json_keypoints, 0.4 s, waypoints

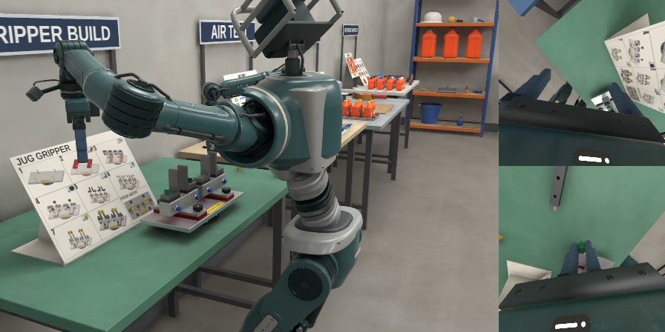R 443 -311 159, 0 1 -100, -83 -56 0, 14. L 381 383 316, 0 0 -100, 71 -71 0, 110. Base. Camera -408 1186 578, 41 -87 -27, -91 -43 0
{"right": {"points": [443.1, -312.5, 278.9, 456.7, -301.8, 158.9, 428.4, -321.1, 158.9]}, "left": {"points": [381.1, 383.3, 435.9, 427.2, 337.0, 316.1, 335.2, 428.9, 315.7]}, "base": [0.0, 0.0, 0.000]}

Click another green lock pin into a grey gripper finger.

{"right": {"points": [397.3, -248.9, 292.6, 401.5, -239.5, 172.6, 388.8, -255.1, 172.6]}, "left": {"points": [381.1, 383.2, 435.8, 427.2, 336.9, 316.0, 335.3, 428.8, 315.6]}}
